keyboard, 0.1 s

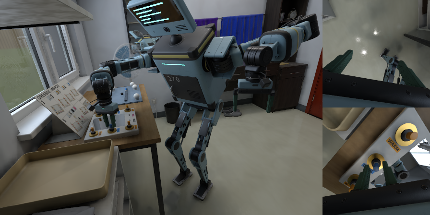R -305 403 782, 0 100 0, -94 0 34, 30. L 342 302 627, 1 100 0, -94 1 33, 110. Base. Camera 474, -3 39 92, 100 9 0

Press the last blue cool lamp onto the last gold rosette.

R> r8 w4
